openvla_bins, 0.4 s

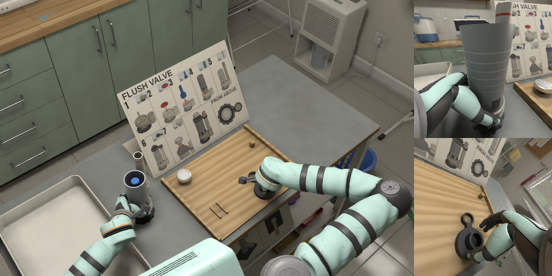R 179 136 1317, 0 66 75, 21 -73 65, 51, tips 12 7 105, 20 71 105, 6 71 105. L -198 196 1269, 48 12 87, 71 53 -47, 63, tips 13 -2 105, 17 -77 105, 3 -77 105. Base. Camera 1129, 0 -66 -75

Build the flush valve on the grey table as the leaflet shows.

128 135 135 128 128 128 161 128 128 128 128 128 128 128 128 128 128 128 128 128 128 128 150 128 128 128 128 128 128 128 128 128 128 128 128
